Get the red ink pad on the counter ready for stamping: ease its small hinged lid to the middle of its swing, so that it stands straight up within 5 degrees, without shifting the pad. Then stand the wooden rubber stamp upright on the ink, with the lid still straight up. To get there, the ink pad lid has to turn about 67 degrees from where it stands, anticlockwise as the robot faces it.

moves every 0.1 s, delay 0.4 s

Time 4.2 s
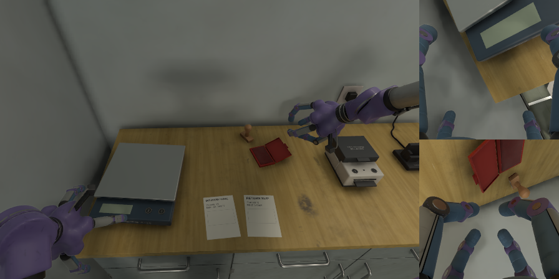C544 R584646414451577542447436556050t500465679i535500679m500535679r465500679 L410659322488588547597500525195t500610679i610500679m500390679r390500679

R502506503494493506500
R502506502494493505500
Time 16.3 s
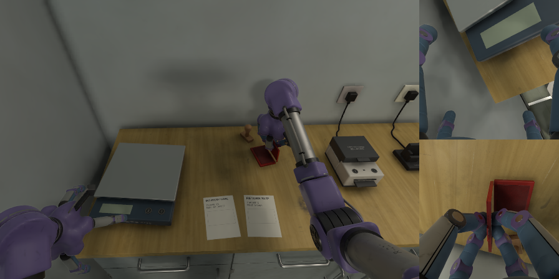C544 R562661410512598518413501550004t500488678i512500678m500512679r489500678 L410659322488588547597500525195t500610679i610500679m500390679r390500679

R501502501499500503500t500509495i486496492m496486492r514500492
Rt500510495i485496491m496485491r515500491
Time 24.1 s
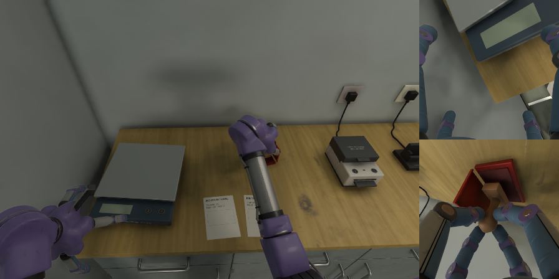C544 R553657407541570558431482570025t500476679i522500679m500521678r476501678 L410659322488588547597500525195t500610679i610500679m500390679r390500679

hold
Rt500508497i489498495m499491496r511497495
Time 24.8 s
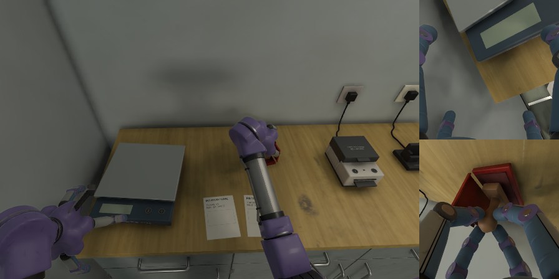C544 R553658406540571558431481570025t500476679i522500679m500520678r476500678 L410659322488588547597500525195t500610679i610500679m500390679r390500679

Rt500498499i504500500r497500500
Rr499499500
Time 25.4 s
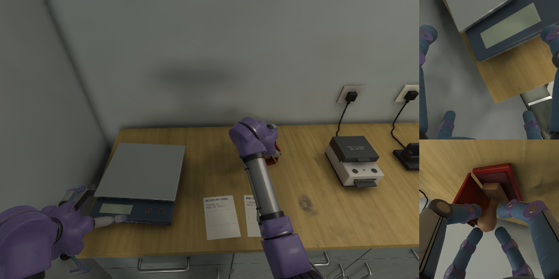C544 R553658406540571558431481570039t500470679i530500679m500529678r470501679 L410659322488588547597500525195t500610679i610500679m500390679r390500679

R496475491
R499465492
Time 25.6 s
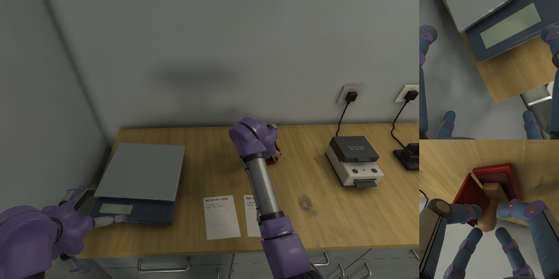C544 R553658406540571558431481570040t500470678i530500679m500529678r470500679 L410659322488588547597500525195t500610679i610500679m500390679r390500679

R503458494
R506456496
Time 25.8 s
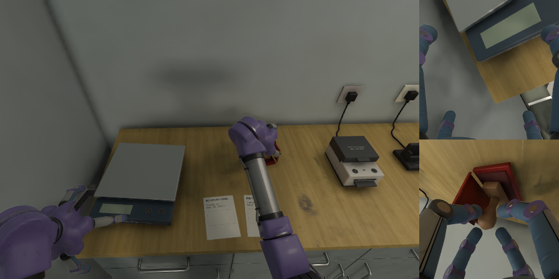C544 R552655405540571558431481570039t500471679i530500679m500529678r470500679 L410659322488588547597500525195t500610679i610500679m500390679r390500679

R507461498
R505472500
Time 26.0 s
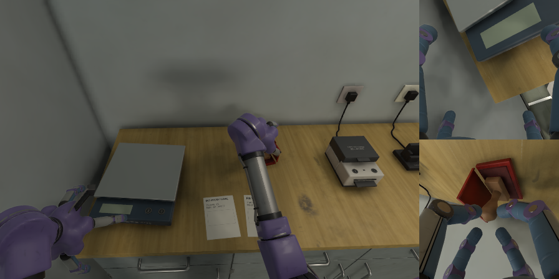C544 R552651404540571558431481570039t500471679i530500679m500529678r470500679 L410659322488588547597500525195t500610679i610500679m500390679r390500679

R503483500
R502492500
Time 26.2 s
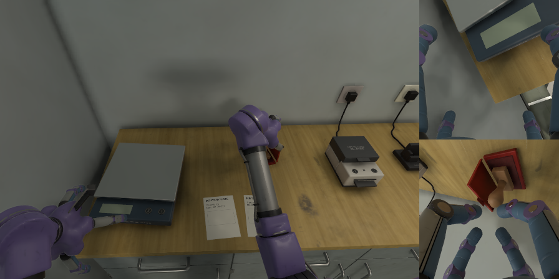C544 R552639402540571559431481570039t500471679i530500679m500529678r470500679 L410659322488588547597500525195t500610679i610500679m500390679r390500679

hold
hold
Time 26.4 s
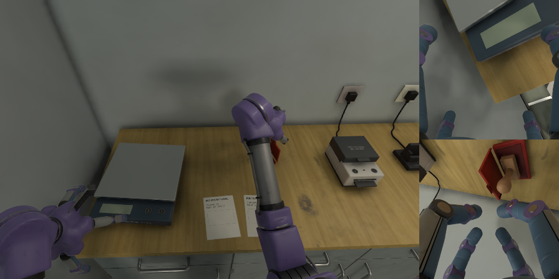C544 R554632401540571559431481570039t500471679i530500679m500529678r470500679 L410659322488588547597500525195t500610679i610500679m500390679r390500679

hold
hold
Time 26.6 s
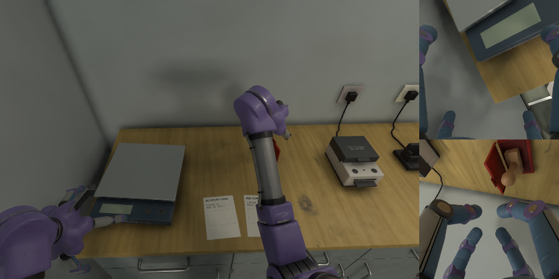C544 R554629401540571558431481570039t500471679i530500679m500529678r470500679 L410659322488588547597500525195t500610679i610500679m500390679r390500679

hold
hold
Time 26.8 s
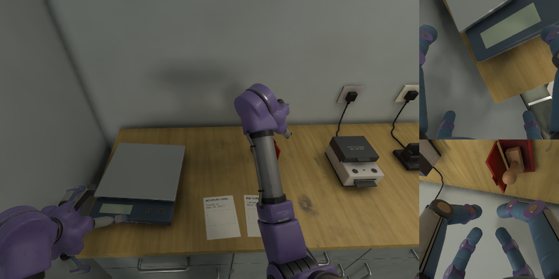C544 R554629402540571558431481570039t500471679i530500679m500529678r470500679 L410659322488588547597500525195t500610679i610500679m500390679r390500679

hold
hold
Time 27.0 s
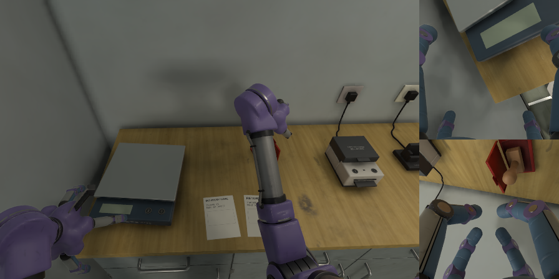C544 R554629402540571558431481570039t500471679i530500679m500529678r470500679 L410659322488588547597500525195t500610679i610500679m500390679r390500679

hold
hold
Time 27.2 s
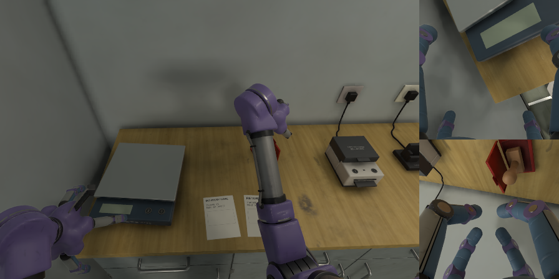C544 R554629402540571558431481570039t500471679i530500679m500529678r470500679 L410659322488588547597500525195t500610679i610500679m500390679r390500679

hold
hold
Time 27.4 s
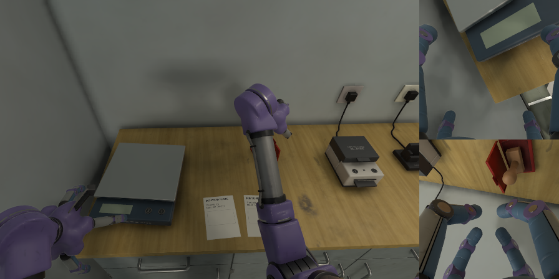C544 R554629402540571558431481570039t500471679i530500679m500529678r470500679 L410659322488588547597500525195t500610679i610500679m500390679r390500679

done
